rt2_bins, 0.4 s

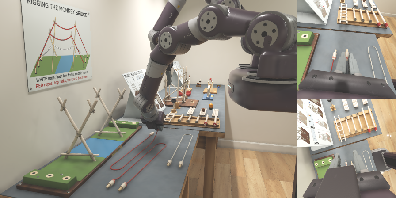R 436 -312 248, -6 -46 -89, -99 12 0, 42. L 438 -215 50, -9 -76 -65, -99 14 -2, 11. Base. Camera 180 892 395, 26 -95 -19, -96 -27 0

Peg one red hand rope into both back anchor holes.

0 128 128 128 128 128 128 141 124 183 152 144 99 85 255 128 128 128
